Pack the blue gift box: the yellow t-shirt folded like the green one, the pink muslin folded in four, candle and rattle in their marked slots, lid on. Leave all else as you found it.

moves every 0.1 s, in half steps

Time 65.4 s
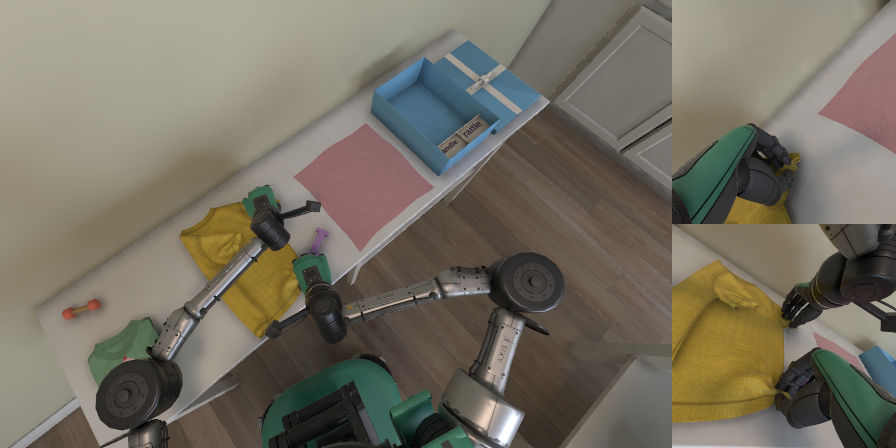C570 R481684285496599511463488592000t516543622i521558625m504558624r488555622l473556609e576624273 L456684331495599512543513411004t516457621i521440624m504438624r487440622l473439609e422635232

R499502502501498496500 L496502499499498494500
R497498503502496491500 L491492498502498489500
R494490501501494485500 L486476495502496483500t501496499r500501500
R494484499502490481500 L484464492503494479500i500504499
R493482498502488483500 L481462488505494476500m500501500l500501500
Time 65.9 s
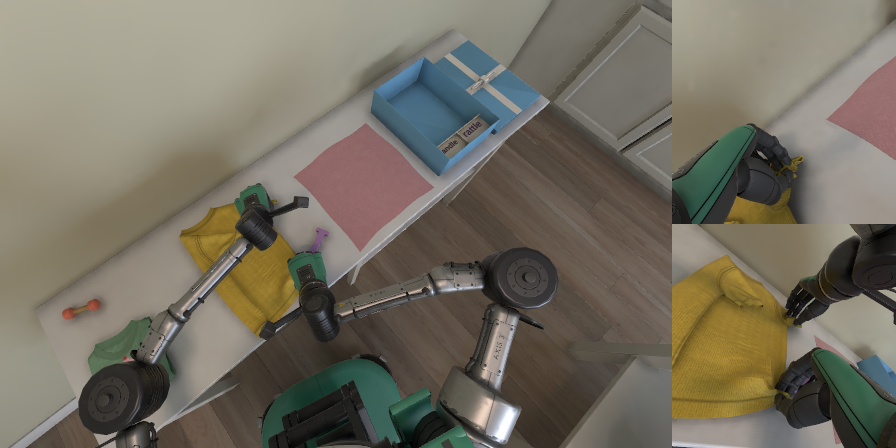C570 R481682286505599512457491590000t516543622i521558625m504558624r488554622l473556609e573621274 L454679330507599514547509412004t516458621i521440624m504438624r487441622l473439609e416635231

R493486498503490485500 L480472484506494476500i500505499
R494490499501490487500 L478478485508492475500
R491492498501490487500 L476480485508492475500t501495499m500501500r500501500
R493492498501490487500 L476480485507492478500l500501500
R493492498503492487500 L475482483507492478500i500505499m500502500e457504474
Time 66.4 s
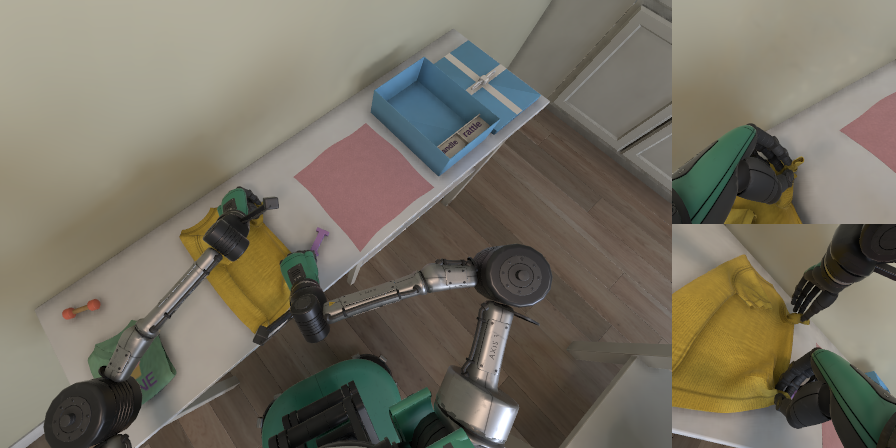C570 R479679286515598514449495586000t516543622i521558625m504558624r488555622l473556609e568618275 L449673326525594521554505416003t516458622i521440625m504438624r487442622l473440609e404636225

R493492498503490487500 L477484483509492477500t501494498r500501500l500501500e458504473
R491494496503490489500 L475486481511494477500i500506498l500501500
R491494496505490488500 L475490481511494479500t501493497i499507498m500502499r500502500l500501500
R490496494505490488500 L474494479511494479500l500501500
R491496496505488486500 L476496479511494479500
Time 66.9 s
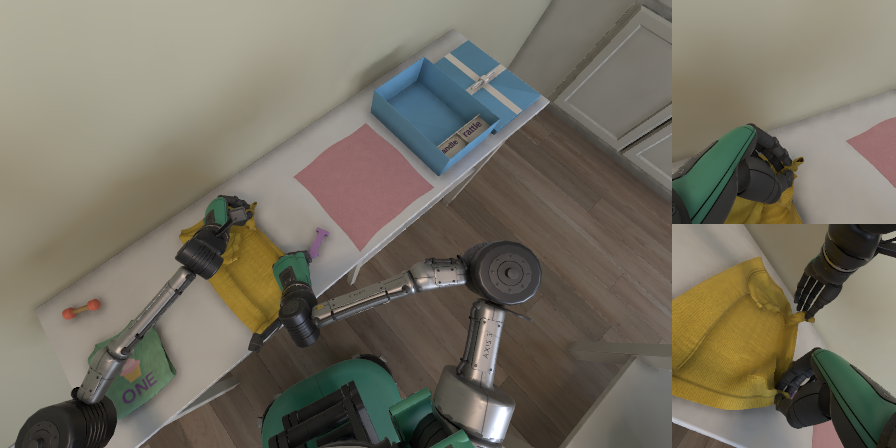C570 R477678285524595520441498581000t516543622i521558625m504558624r488554622l473556609e563616276 L444670322541585532560502420003t516458622i521441625m504439624r487444622l473441609e393639216

R491496496505488486500e480482501 L475494481513494478500t501493498
R491496496507488488500 L475494481511492479500
R491496496507488488500 L474494479511492479500
R490500494507488488500 L476498479514494480500m500502500l500501500
R490500494509488487500 L474504479516496480500t501492497
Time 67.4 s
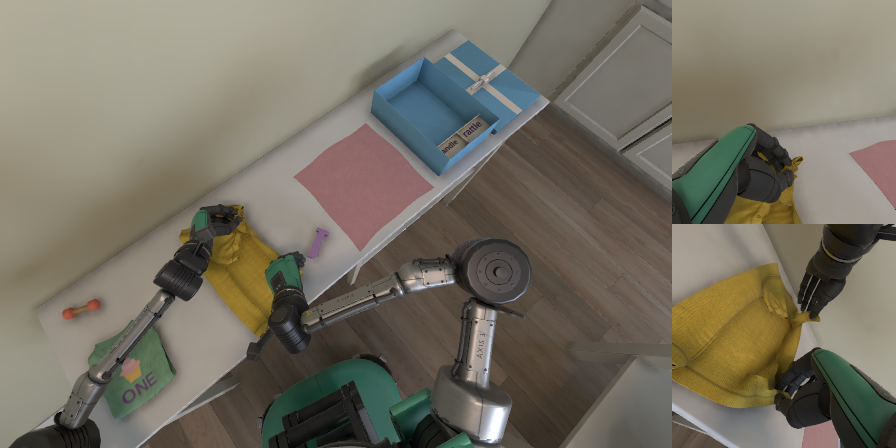C570 R475677284532590529433500574000t516543622i521558625m504558624r488555622l473556609e558613276 L438669318553572544564500423002t515458622i521441625m504440624r487444622l473442609e385645206

R490502494512486489500 L474504479516496482500
R490502494512486489500 L474504479516494482500i500507498m500503499e475522455
R490502494512486489500 L477506481516494482500r500501500e479520456
R490502494510486489500 L477508481516496480500
R491502496510486491500 L477508481516496482500
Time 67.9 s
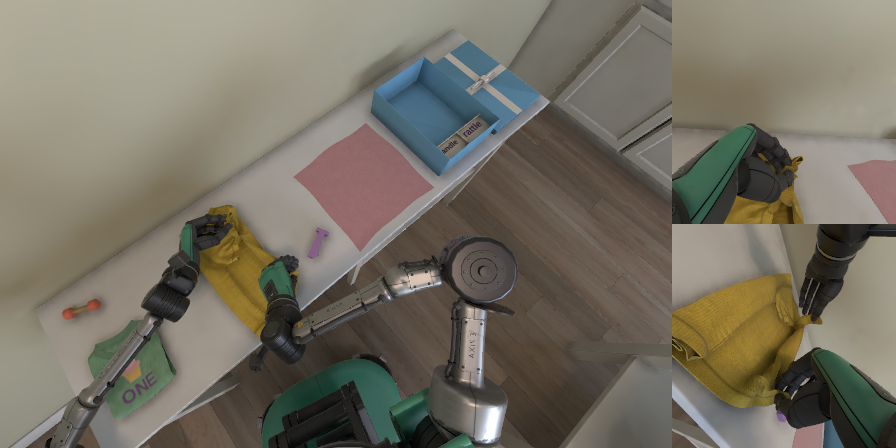C570 R473677283536584541424500565000t516543622i521558625m504558624r488555622l473556609e552611276 L432669313562556556567499426002t515458622i521441625m504440625r487445622l473443609e379651195

R493504496510488491500 L477514481518498481500
R493506496510488491500 L479514482518498481500
R493506496510488491500 L481514482516498482500
R495504497509490494500 L487510487513498485500
R498502499507494496500 L489508490510498489500
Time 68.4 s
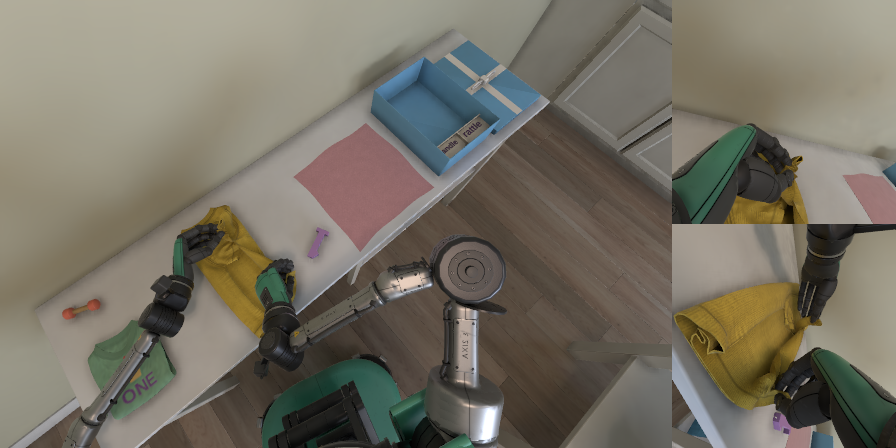C570 R471678283537577552418500558000t516543622i521558625m504558624r488555622l473556609e548610276 L428672309567539563569499427002t515458622i521441625m504441625r487445622l473443609e377659185

R498500499 L495504495
L498500499501500498500
L500500500
hold
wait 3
L495498495505500497500t501493498
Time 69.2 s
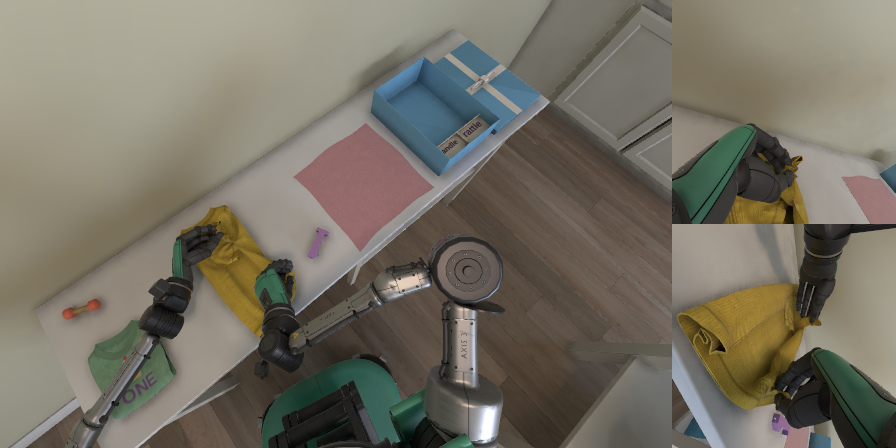C570 R471678283537577553418500557000t516543622i521558625m504558624r488555622l473556609e547610276 L427672309568537564569499428002t516458622i521441625m504441625r487445622l473443609e377661184

L491496490509500494500t500500499i500503499m501500500r500497500l500497500
L488496486507500494500t500508502i500499500m500498501r500493500l500494500
L488496486505500497500t499510502i500498500
L486496485t500513501i500493500m500495500r500493500l500493500
L484498483t500505500i500497500m500498500r500498500l500498500
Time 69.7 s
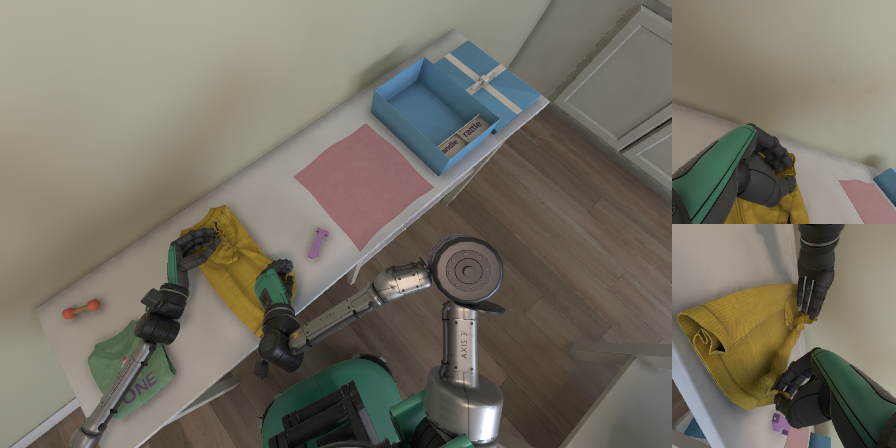C570 R471678283537577553418500557000t516543622i521558625m504558624r488554622l473556609e547610276 L425672306569531566569500427015t515468624i521438625m504438625r487438622l473436609e377663179

Rt500506498 L479496482t500507500i500494500m500494500r500494500l500494500e487482479
L481496480t500503500i500498500m500497500r500497500l500497500
Rr500499500 L476496477498500500500t500507500i500494500m500493500r500493500l500493500
L474494478497500503500t500502500i500498500m500498500r500497500l500497500
L472490476493500506500t500506500i500493500m500494500r500493500l500493500
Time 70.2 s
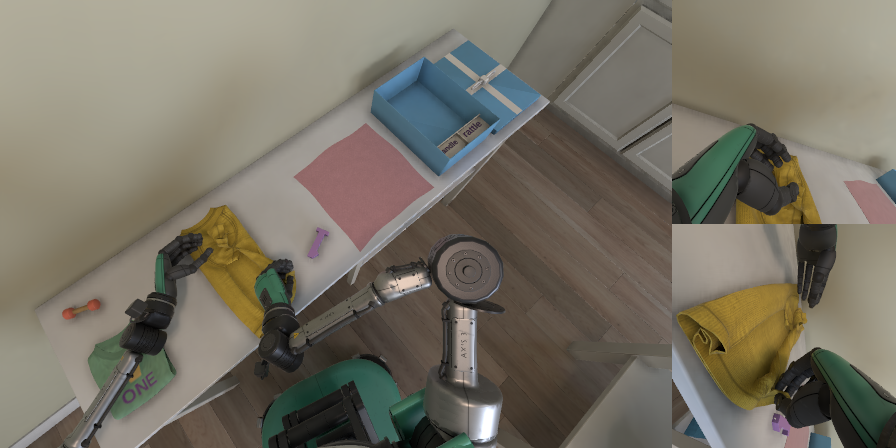C570 R471678283537577553418500557000t516543622i521558625m504558624r488554622l473556609e547610277 L419671301568532566569500428030t515476624i521431625m504431625r487430622l473428609e374658173

L473488476492500510500t500503500i500497500m500498500r500497500l500497500
L472482476487500513500t500507500i500494500m500494500r500494500l500494500
L472478478483502516500t500503500i500498500m500498500r500498500l500498500
L472472480482500521500t500506500i500494500m500493500r500494500l500494500
L479474482482500521500i500495500m500495500
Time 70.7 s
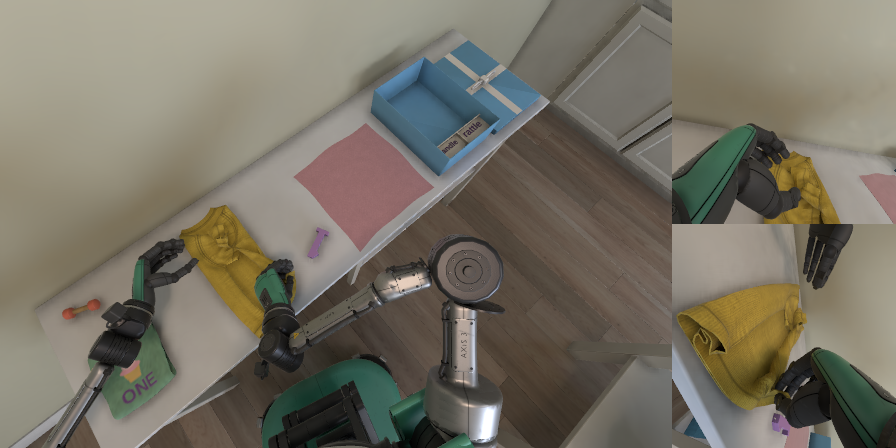C570 R471678283537577553418500557000t516543622i521558625m504558624r488554622l473556609e547610277 L411667295564547561569500428042t515482624i521425625m504424625r487424622l473422610e371647168

L489482488487500513500
hold
hold
hold
hold
R508498498500494498500
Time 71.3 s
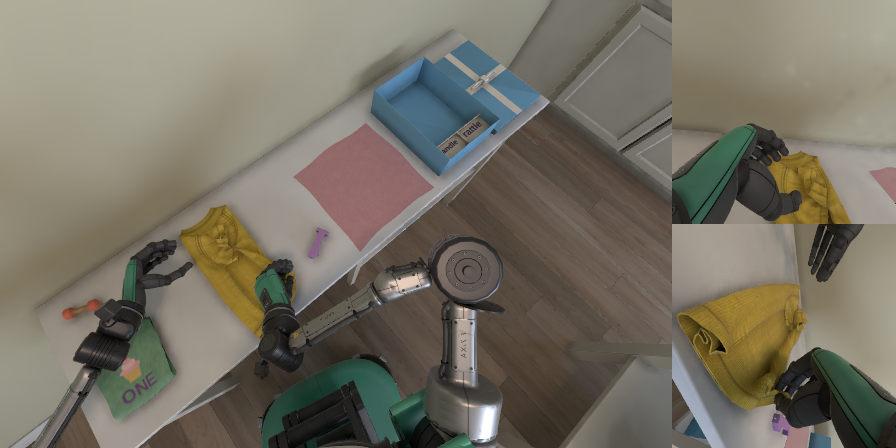C570 R471678283537577553418500557000t516543622i521558625m504558624r488554622l473556609e547610277 L410665294561554558569500428049t515485624i521421625m504421625r487420622l473418609e370644168

R514496497500490498500
R522492497500486500500e541490492
R523492494502482500500e550492492
R518492491507482496500
R510496489513484493500
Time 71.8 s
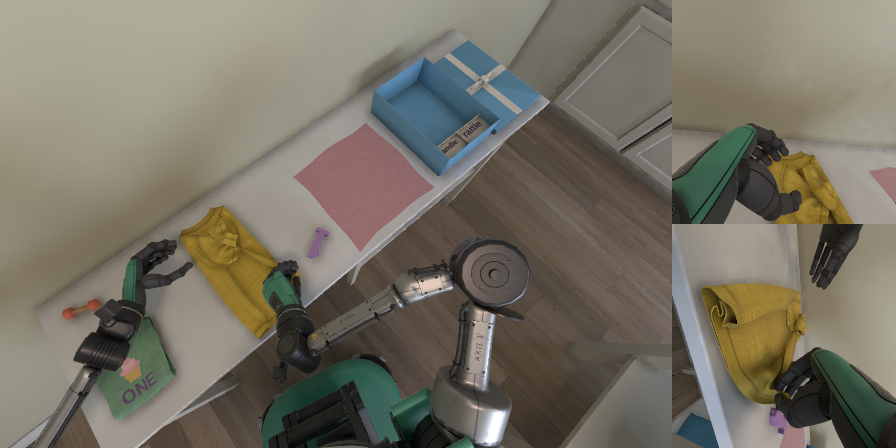C570 R475677282531575558411500546000t516543622i521558625m504558624r488554622l473556609e555609275 L410665294561554558569500428049t515485624i521421625m504421625r487420622l473418609e370645168

R502494489517486492500
R501496485518486491500
R496498484518486491500
R492502483520486491500
R486504483520488491500
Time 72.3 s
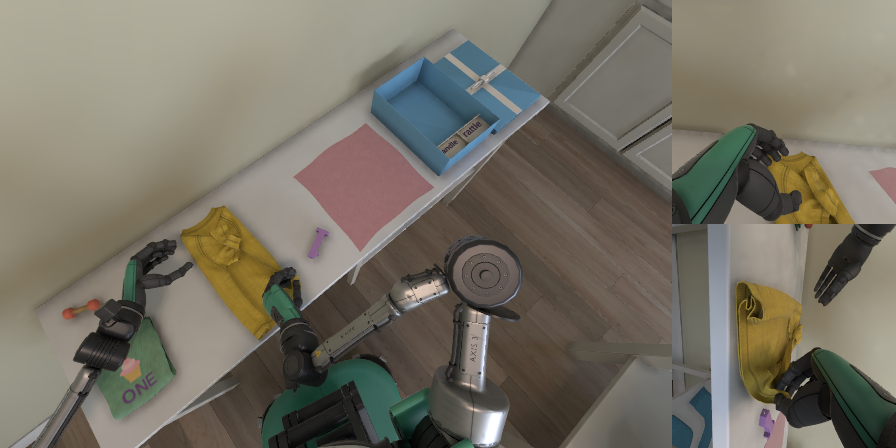C570 R475676279528563573406500535000t516543622i521558625m504558624r488554622l473556609e551607275 L410665294561554558569500428049t515485624i521421625m504421625r487420622l473418609e370644168

R485506481521488493500
R486510483521488493500
R488514482519490495500e446496499
R490514486516492496500
R493510489512494497500
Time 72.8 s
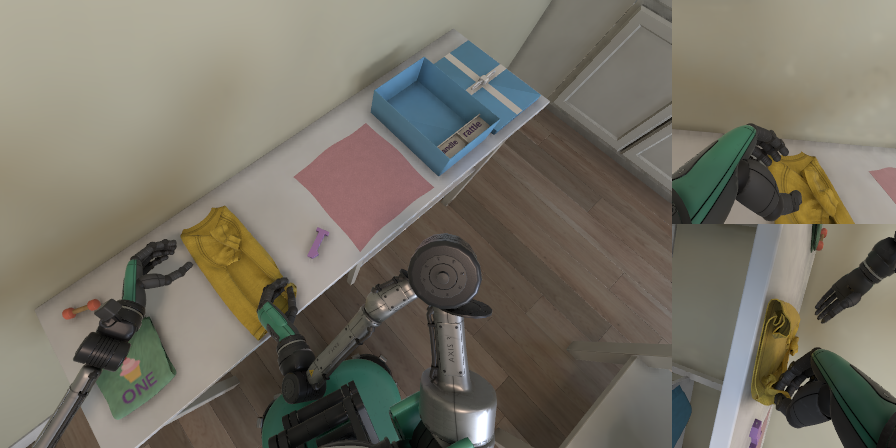C570 R471678276523548585404500526000t516543622i521558625m504558624r488554622l473556609e538606275 L410665294561554558569500428049t515485624i521421625m504421625r487420622l473418609e370644168

hold
hold
R500500500
hold
hold
R497502497502506500500t500505499r500501500
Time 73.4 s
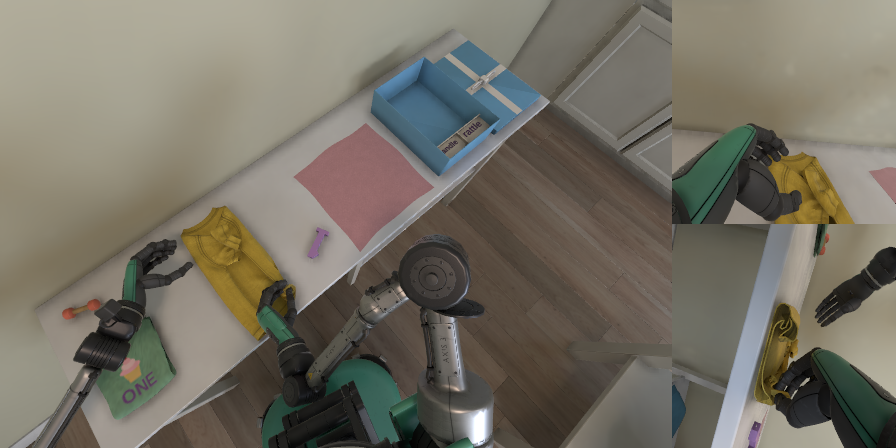C570 R471679275522546586403500525000t516543622i521558625m504558624r488554622l473556609e536607275 L410665294561554558569500428049t515485624i521421625m504421625r487420622l473418609e370644168

R494504491502512500500t500498500i500498499m500501500r500504500l500503500
R490504486500514500500t499491502i500503500m500504501r500508500l500506500
R488502484496514501500t499490502i500504501r500507500l500506500
R490500484492516502500t500488502i500507501m500506501r500508500l500507500
R489500482491516504500t500494501i500504500m500503500r500504500
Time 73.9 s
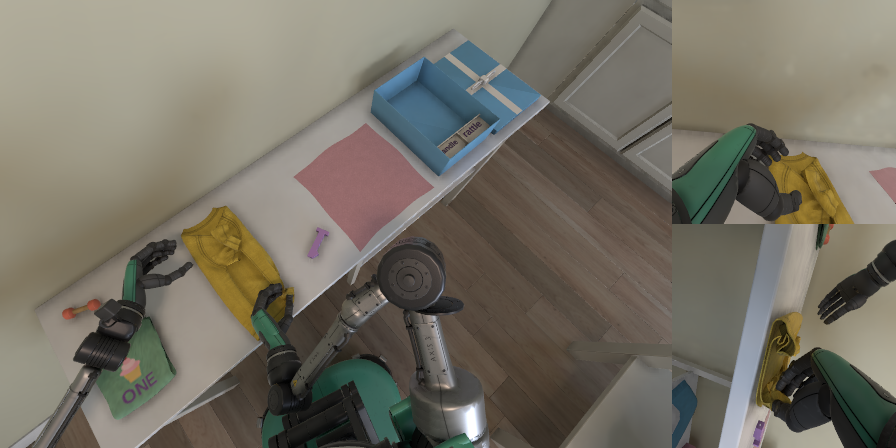C570 R469680272532547582407500536015t515533624i521562625m504562625r488562622l473563609e528610275 L410665294561554558569500428049t515485624i521421625m504421625r487420622l473418609e370644168

R489500480489514505500t500494500i500505500m500505500r500506500l500507500
R487498479487514505500t500498500i500502500m500502500r500502500l500503500e479512497
R485492479483516508500t500495500i500505500m500505500r500505500l500506500e484492494
R483488481480516511500t500498500i500502500m500502500r500502500l500502500e489482490
R482478486479514513500t500494500i500506500m500506500r500505500l500505500e506470490
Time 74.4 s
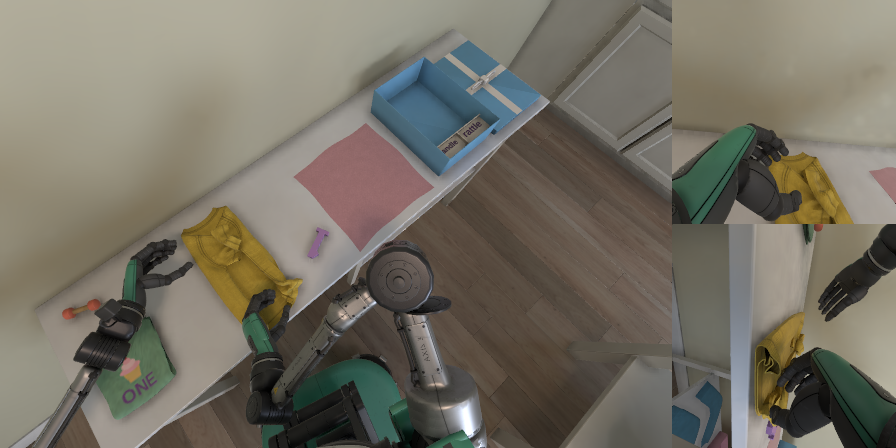C570 R466679267539559570412500548027t515526624i521568625m504568625r488569622l472571610e523611274 L410665294561554558569500428049t515485624i521421625m504421625r487420622l473418609e370644168

R482472492475514516500t500497500i500502500m500502500r500502500l500502500e516468490
R484462502474514519500t500494500i500506500m500506500r500506500l500506500e535480500
R486458512472514519500t500498500i500502500m500502500r500502500l500502500e549494509
R488454528472516519500t500494500i500506500m500506500r500506500l500506500
R492460535474514519500
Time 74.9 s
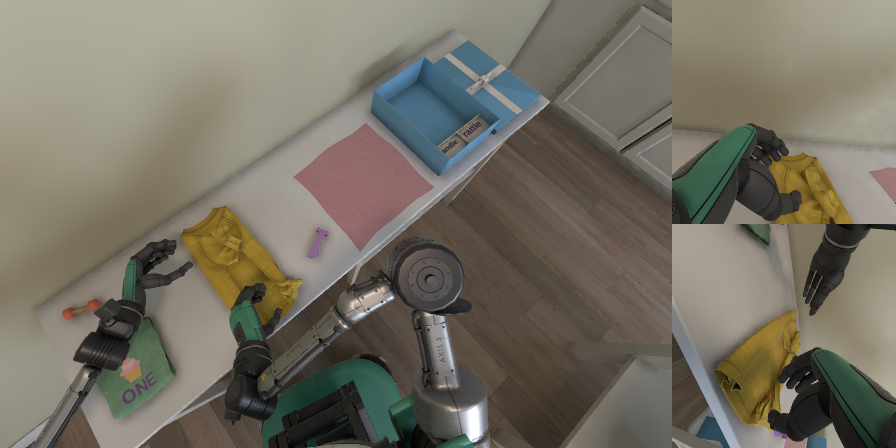C570 R462671267536579550419500559039t515520624i521574625m504574625r488575622l472577610e532607274 L410665294561554558569500428049t515485624i521421625m504421625r487420622l473418609e370644168

R498474527482510512500
Rr500501500
hold
R498500499
hold
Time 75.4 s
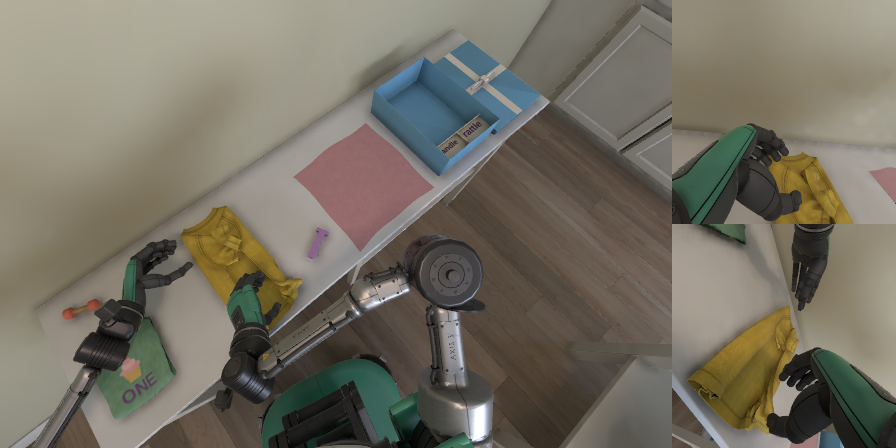C570 R461668270534584542422501562046t515516624i521577625m504577625r488578622l472580610e538608275 L410665294561554558569500428049t515485624i521421625m504421625r487420622l473418609e370644168

R502500501499498502500i500499500m500499500l500499500 L502498501499502502500
R510500506493498506500 L507498502496506507500
R517500512490496509500t500502500r500499500 L510498506491510514500i500501500m500501500r500501500l500501500
R523500517484494512500t501507500i500497500m500499500 L514496509488512519500
R526502521483494514500t500502500i500499500r500498500l500498500 L517496512487512522500t500499500
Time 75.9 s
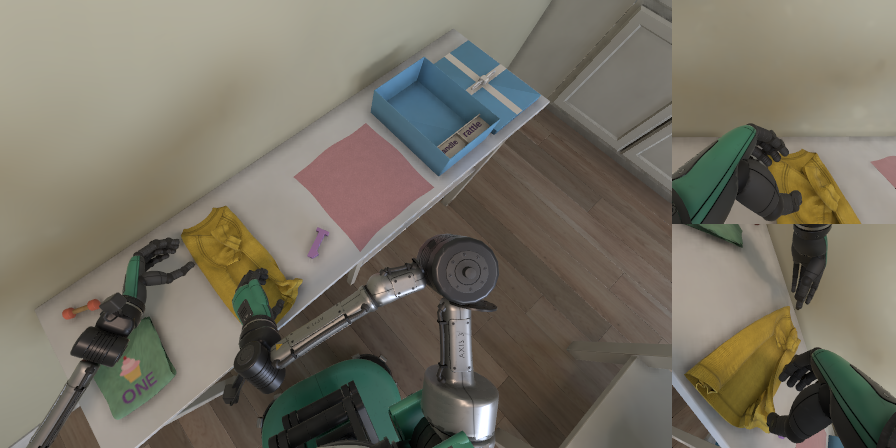C570 R463668272528589537420500560043t515519624i521576625m504576625r488577622l472579610e546610277 L411665295559562552565502424049t515485624i521421625m504421625r487421622l473419609e370643171

R528502522481494515500t500506500i500496500m500497500 L517496512487514524500i500501500m500501500e505480536
R528502522481494515500t500499500i500499500m500498500r500498500 L517498512487514524500t500497500i500501500r500501500l500501500
R526502521481494515500 L517496512487514524500t501493500i500504500m500502500
R526504521481494515500t500498500m500499500r500498500l500498500 L517498512485514522500t500499500i500501500m500501500r500502500l500502500
R526502522481494515500 L517496512485514522500t500495500i500503500m500502500
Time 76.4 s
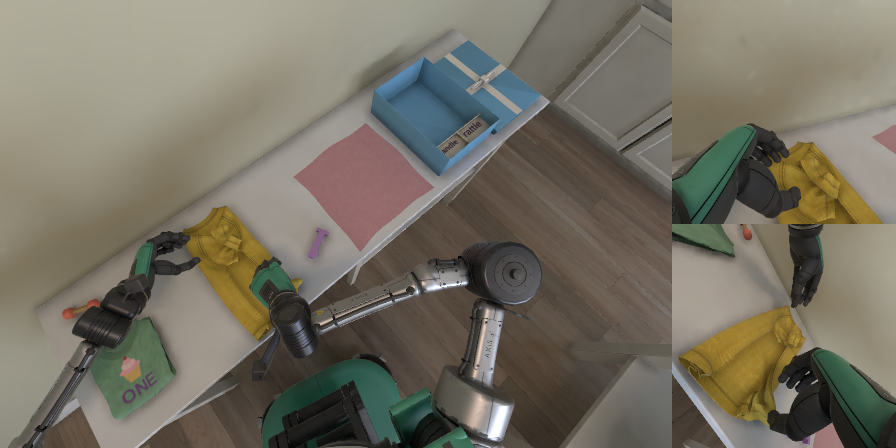C570 R469669277515596523417500556039t515520624i521574625m504574625r488575622l472577610e565618276 L415665297551578536554504416042t515480624i521424625m504423625r487422622l473420609e372639181

R528502522481494515500t500502500i500499500r500498500 L517496512487514524500t500502500i500501500m500501500
R528502520481494515500t500507499i500496500m500498500 L519498512487514524500i500501500
R526504521481492513500t500501500i500499500m500499500r500498500l500498500 L519498512487514524500t500502500m500501500r500501500l500501500
R526504522481494515500t500505500i500498500m500498500r500499500 L519498512485514522500
R526504522481494515500t500499500r500499500 L519498512487514522500t500498500i500501500r500502500l500501500
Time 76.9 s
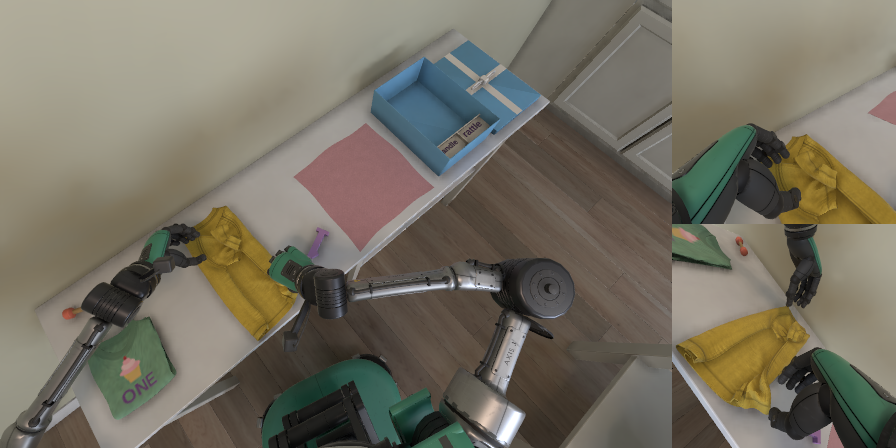C570 R475670282502600506414498551033t515524624i521572625m504572625r488572622l472574610e581625270 L419665300537590521543503410042t515482624i521425625m504425625r487424622l473422609e376635191

R526502522481494515500t500503500i500497500r500499500 L519498512487514522500t500493500i500504500m500501500r500501500
R523502519482494512500t500498500i500499500m500499500l500499500 L517498510489514521500t500499500i500501500l500501500
R518502514486496510500 L513498509492510516500i500499500
R510502508491498506500 L507498504494506510500e510484516
R505500503e505498495 L502500501
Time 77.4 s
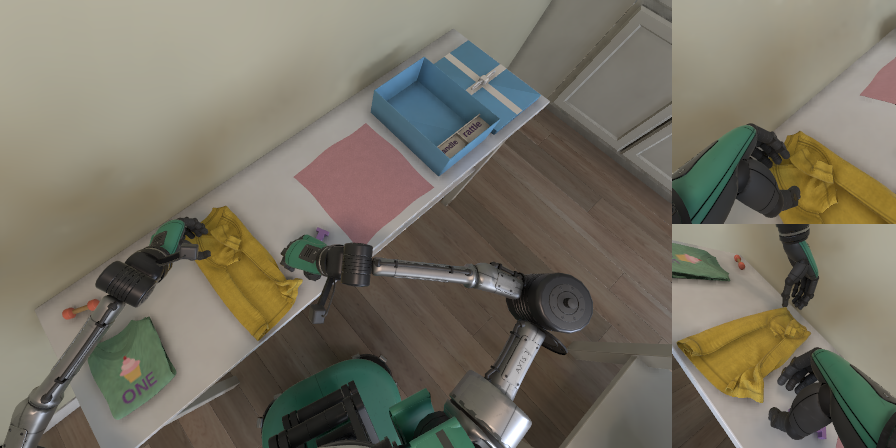C570 R480671286492599493412496548032t515523624i521570625m504570625r488571622l472573610e589630265 L422665302525597509533500406039t515480624i521426625m504426625r487425622l473423609e380631199

Re501494498
hold
hold
hold
hold
R500500498 L506498499499506502500t500501500i500499500m500499500l499499500
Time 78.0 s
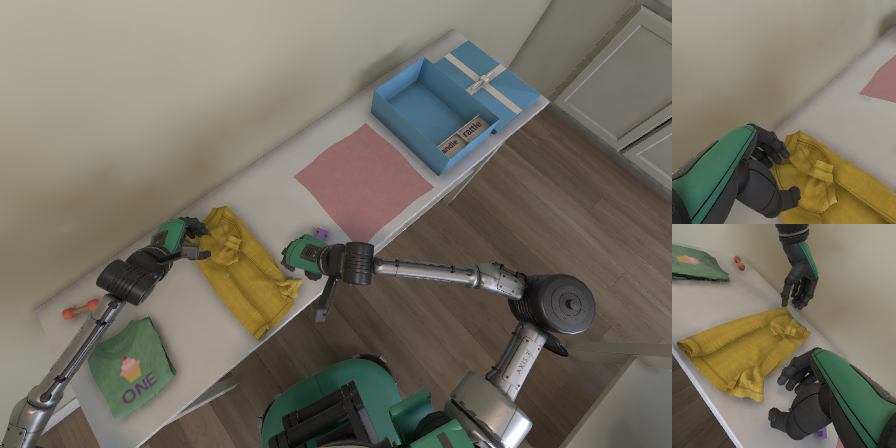C570 R480671286491599493412496548032t515523624i521570625m504570625r488571622l472573610e590629265 L422665302524597508533500406040t515480624i521426625m504426625r487425622l473423609e380631199

R497502497 L510496500497514505500t500503500i500498500m500497500r500498500l499498500
R497504495 L517494502495522505500i500498500l500498500
R496506493 L521496501493528506500t500503500i500497500m500498500r500497500l500498500
R496506493 L523496501494530508500t500503500m500498500l500498500
R496506493 L523494501494530508500i500497500m500498500r500497500l500497500
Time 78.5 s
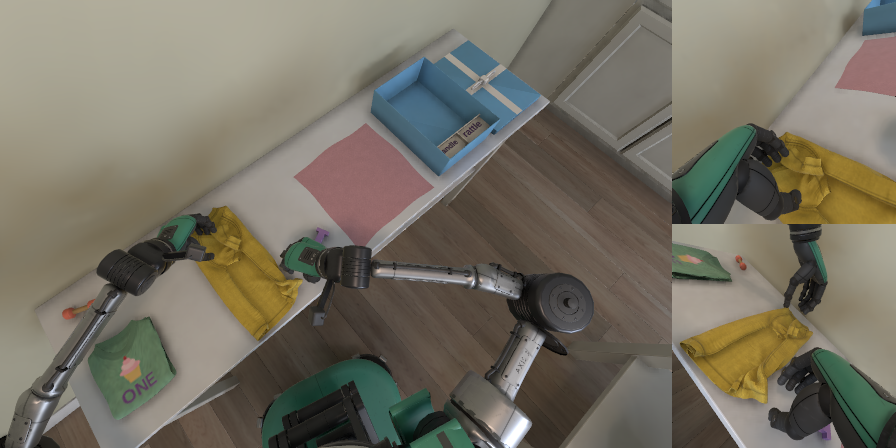C570 R479672284492599493412496548032t515523624i521570625m504570625r488571622l472573610e589629265 L427664302520598499512496401047t515484624i521422625m504422625r487422622l472420609e382630203

R496504493 L523494501494530508500t500503500m500497500r500497500l500497500
R496504493 L523494501494532508500i500498500
R496504493 L523496501494532508500t500503500i500497500m500497500r500497500l500497500
R496506493 L523494501494530508500
R496506493500500498500 L523494501494530508500t500503500i500497500m500497500r500497500l500497500
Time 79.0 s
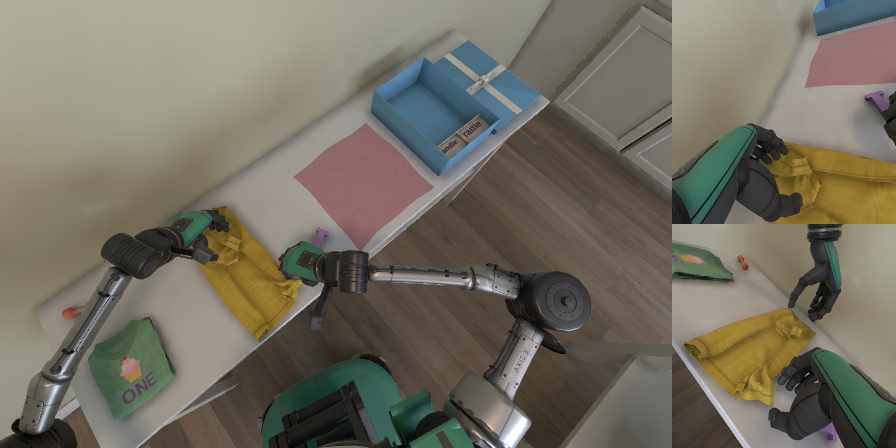C570 R478674282492599493412496548032t515523624i521570625m504570625r488571622l472573610e589629266 L432663302511599489486490402055t515488624i521418625m504418625r487417622l472415609e386630208

R496506493 L523494501494530508500
R497506495 L517500504494530508500t500503500i500497500m500497500r500497500l500498500e522492523
R497510497 L512504505494530510500r500498500
R497512497 L506506509496530509500t501503500i500497500m500498500r500498500l500498500
R498514499 L504508509496530509500m500498500r500498500
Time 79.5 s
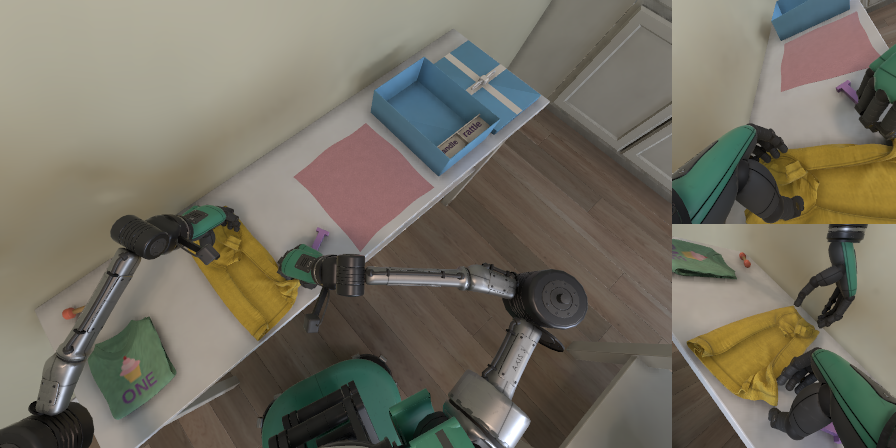C570 R477676281492599492412497548032t515523624i521570625m504570625r488571622l472573610e588630266 L435664303500598482461483409062t515492624i521414625m504415625r487414622l472411609e392629214

R498514499 L502508510497530511500t500503500i500498500m500498500r500498500l500498500
R500516498 L502510510497530511500m500498500r500498500
R500516498 L503508512497530511500t500502500i500498500m500498500r500498500l500498499
R500514498 L502510510496528509500t500502500i500498500m500498500r500498500
R498510499 L502506508498524509500
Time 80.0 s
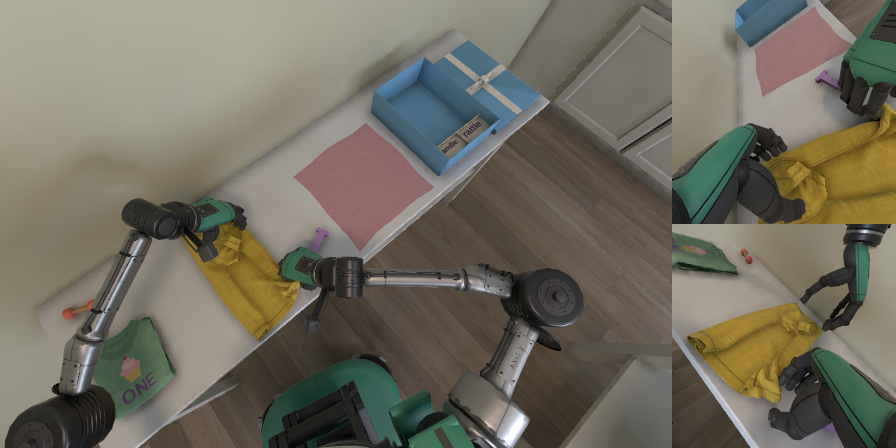C570 R477680281492599492412497548032t515523624i521570625m504570625r488571622l472573610e587631267 L435666305487597480443477421068t515495624i521412625m504412625r487411622l473412610e399629220

R500508498 L501504504498516507500m500499500
R500504498 L500500502499510502500
hold
L500500500500500500500
hold
hold
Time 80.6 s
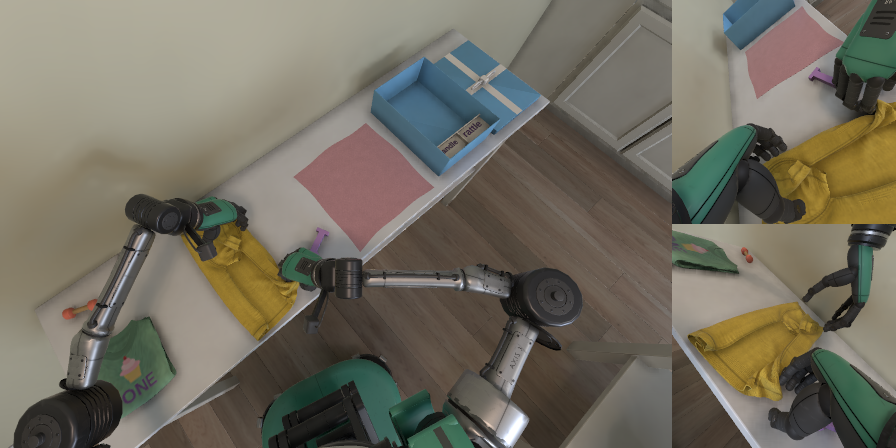C570 R477681281492599492412497548032t515523624i521570625m504570625r488571622l472573610e587631267 L435667306483597480437474427069t515495624i521411625m504411625r487411622l473412610e401629222

Rr500496500l500496500
Rt500504500i500498500m500499500r500494500l500494500
R500498500500500502500t500501500m500498500r500498500l500498500
Rt500504500i500496500m500495500r500498500l501498500
R500500498t500502500i500499500m500499500r500497500l501497500
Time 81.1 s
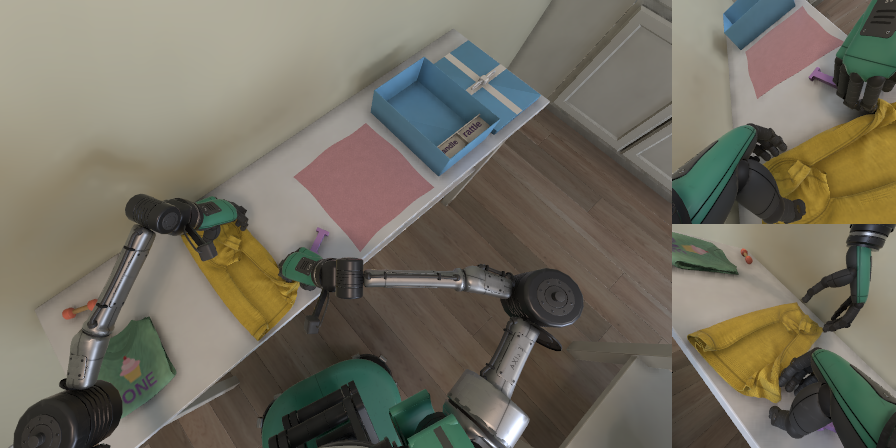C570 R477681281491599492412496548026t515526624i521567625m504567625r488567622l472568610e587631267 L435667306483597480437474426069t515495624i521411625m504411625r487411622l473412610e401629222

R500500498t500507499i500497500m500499500r500496500
Rt500499500i500501500r500499500l500500499
Rt500502500i500498500m500498500r500497500l500497500
Rt500499501i500499500r500502500l500502500
Rt500502500i500498500m500499500r500498500l500497500
Rt500501500i500498500m500498500r499500500l500500499
Rt500503500m500499500r500496500l500496500
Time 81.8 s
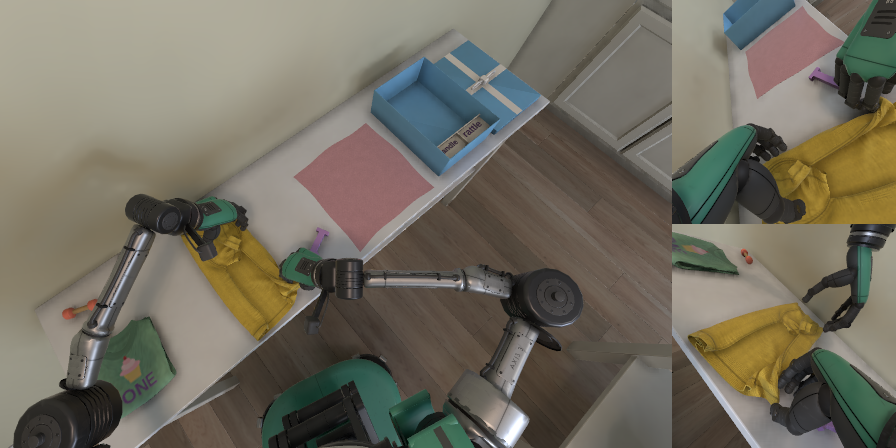C570 R477681281491599492412496548020t515529624i521564625m504565625r487563622l473564609e587631267 L435667306483597480437474426069t515495624i521411625m504411625r487411622l473412610e401629222

Rt500507498i500497499m500498499
R500500498t500503500i500496500m500496500r500499500l500499500
Rt500501500i500499500m500499500r500498500l500498500
Rt500504499i500497499m500499500r500498500l500498500
Rt501510497i500495498m500498499r500496500l500497500
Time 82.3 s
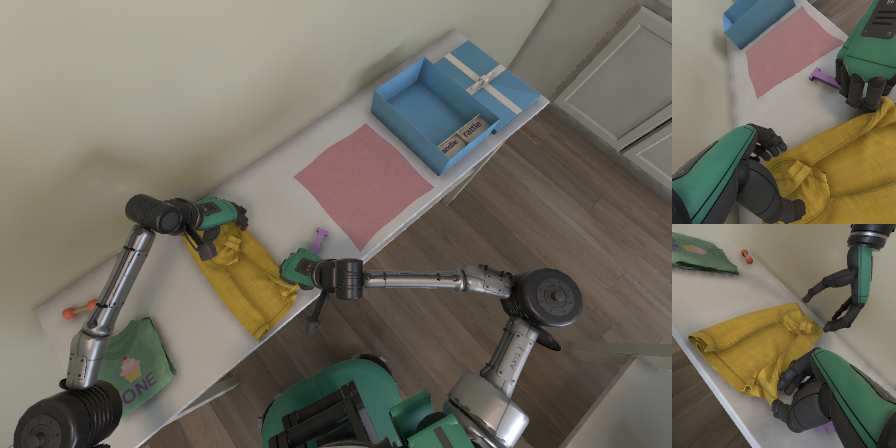C570 R476681281491599492412496548011t515536623i521560624m504562625r488559622l472561609e587632267 L435667306483597480437474426069t515495624i521411625m504411625r487411622l473412610e401629222

Ri500495499
hold
R500500498m500499500l500499500
Rm500498500l500499500
Ri500498500r500499500l500499500
R500500498t500502500l500499500
Rm500499500l500499500
Rt500503500i500497499r500499500l500498500
Rm500499500r500498500
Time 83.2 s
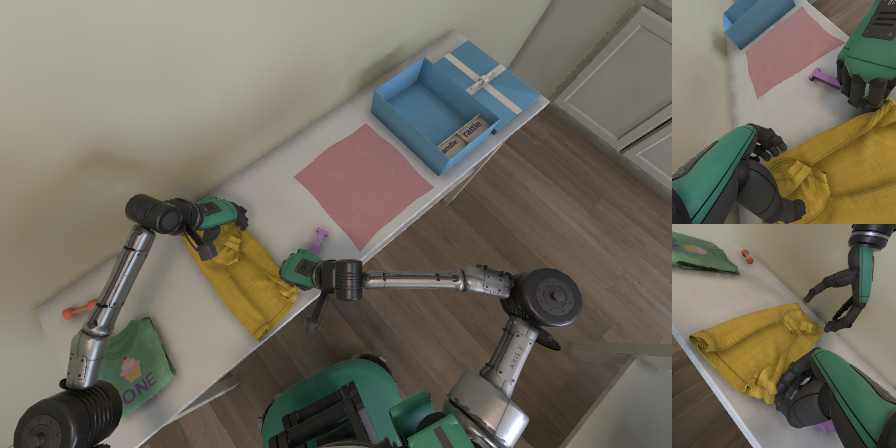C570 R476681280491599492412496548000t516543622i521556625m504558624r487555622l472557609e587632267 L435667306483597480437474426069t515495624i521411625m504411625r487411622l473412610e401629222

Rt500503499m500498500
Rt500503499i500496499l500499500
Rr500499500l500499500
Rt500503499
Ri499496499m500499500l500499500
R501498498503500497500t501504499r500499500
R503492497507498494500
R505486495510496491500i500496499l500499500
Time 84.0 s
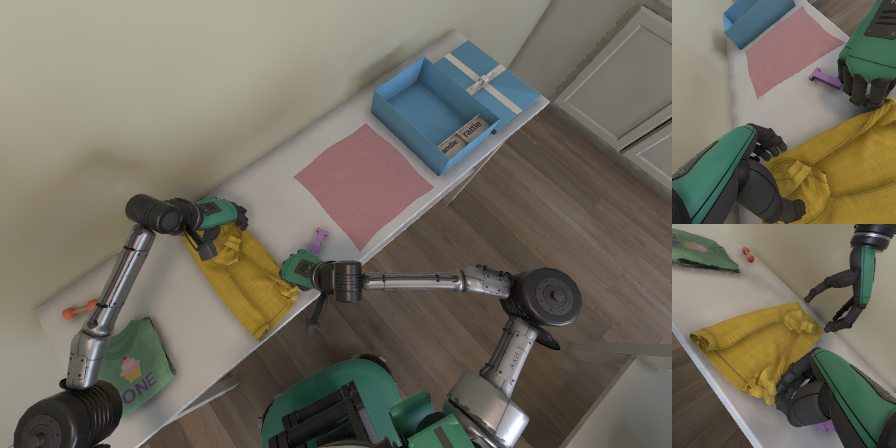C570 R477681280493600495412497548000t515543622i521555625m504555624r487553622l472555609e587631267 L435667306483597480437474426069t515495624i521411625m504411625r487411622l473412610e401629222

R507482496516494490500m500499500r500499500
R507484494519494487500t501505499
R507486494521496487500i500495498
R504488493519496487500m500499500r500499500l500499500e487482507
R504490493519496487500t501505498i499494498e487482507
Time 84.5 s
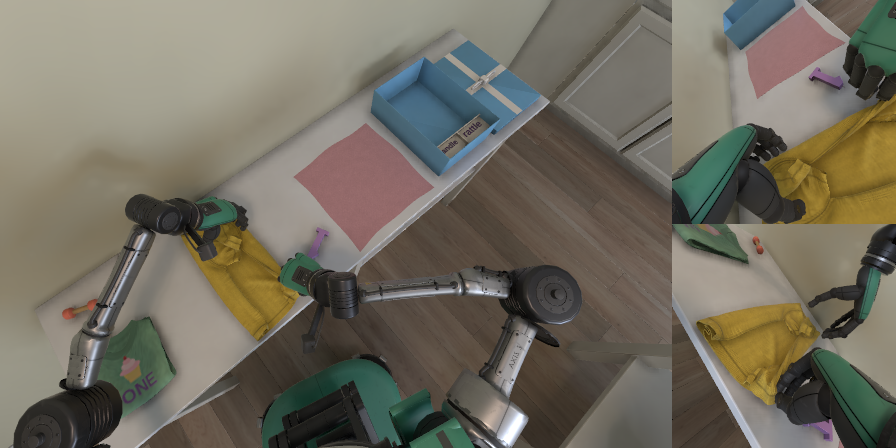C570 R479677280503599510410498543000t515545622i521556625m504554624r487552622l472554609e585628268 L435667306483597480437474426069t515495624i521411625m504411625r487411622l473412610e401629222

R502492491521496487500e486482510
R502492491522496488500m500499500r500499500l501499500
R502494491518496489500
R503494495515496492500
R501498496509498496500i500494498
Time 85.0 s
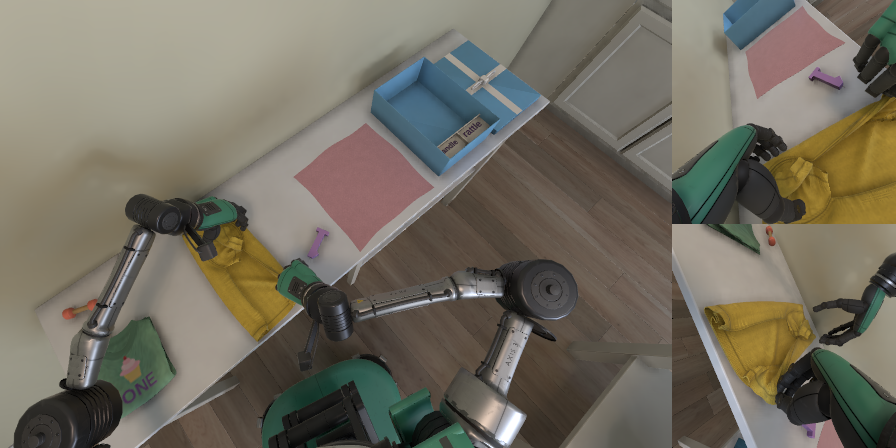C570 R480676279512596527408500540000t515545622i521555625m504553624r487550622l473552609e581625270 L435667306483597480437474426069t515495624i521411625m504411625r487411622l473412610e401629222

hold
hold
R500498500
hold
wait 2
R497498497505500497500
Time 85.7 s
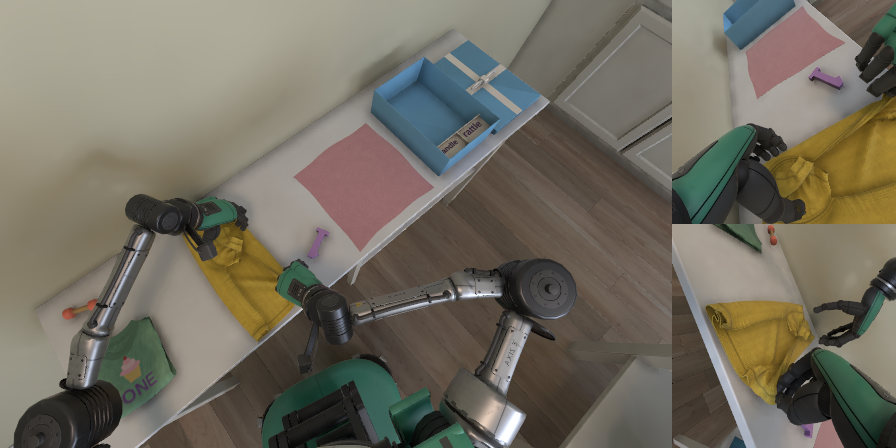C570 R480675279512595529408500540000t515545622i521555625m504553624r487550622l473552609e581625270 L435667306483597480437474426069t515495624i521411625m504411625r487411622l473412610e401629222

R494496493511502493500
R487494489518502491500
R484492485522504490500
R484492483524504488500
R484494483524504488500
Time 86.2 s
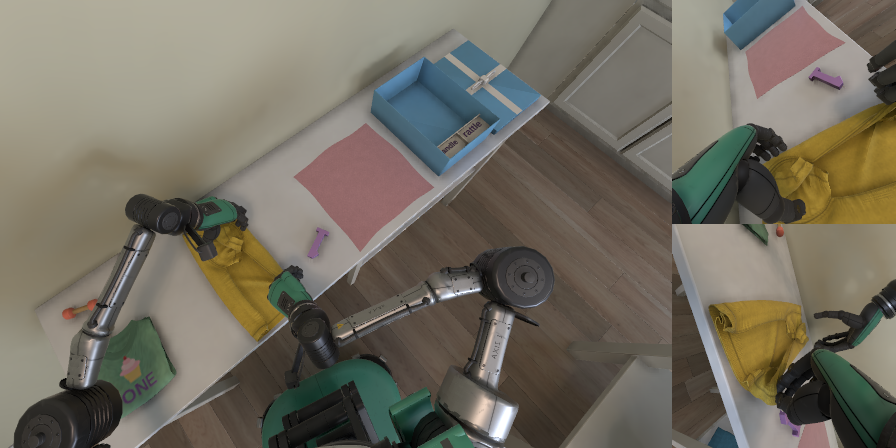C570 R477674276521587544409501542000t515545622i521555625m504553624r487550622l473552609e570621275 L435667306483597480437474426069t515495624i521411625m504411625r487411622l473412610e401629222

R482498484526502488500
R481502482526502488500
R481504480524504488500e416476510
R481506480524504488500
R479508482526504488500
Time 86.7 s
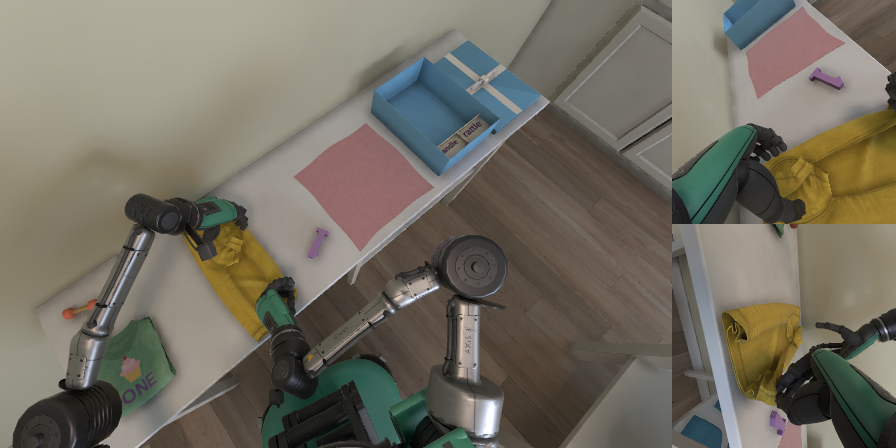C570 R473674273531573561411500545000t515545622i521555625m504553624r487550622l473552609e551615278 L435666306483597480437474426069t515495624i521411625m504411625r487411622l473412610e401629222

R481512482524504488500
R481516482524504488500
R482520484523506486500e408484487
R487520487518504489500e421482480
R489512490513504493500e441480479
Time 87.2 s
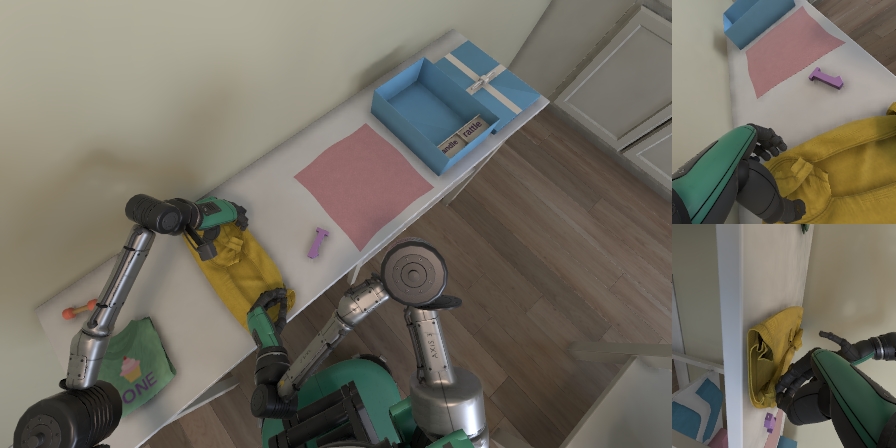C570 R469678269540558571412500548000t515545622i521555625m504553624r487550622l473552609e529613276 L435667306483597480437474426069t515495624i521411625m504411625r487411622l473412610e401629222

R497506495
hold
R502502500500500500500
hold
hold
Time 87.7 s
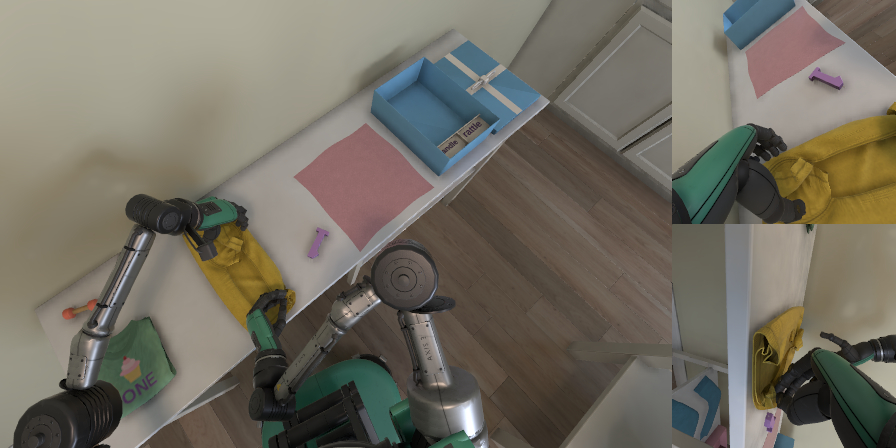C570 R469679269541556572413500549000t515545622i521555625m504553624r487550622l473552609e525611275 L435667306483597480437474426069t515495624i521411625m504411625r487411622l473412610e401629222

hold
R500498498 L500504498
L500512498
L498522499
L496526501
L496530499
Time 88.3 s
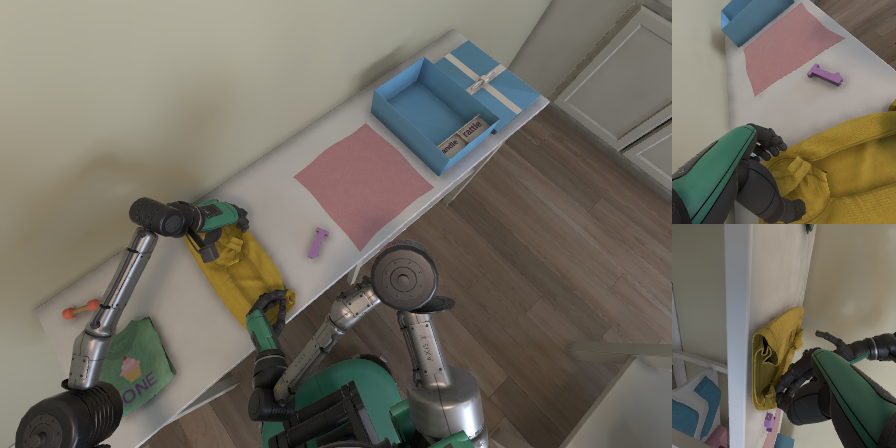C570 R468678269541556572413500549000t515545622i521555625m504553624r487550622l473552609e525612275 L434670306483597480437474426069t515495624i521411625m504411625r487411622l473412610e400631222

L496530499
L495528497
L493524496e490506494
L489518488e483502488
L484508483
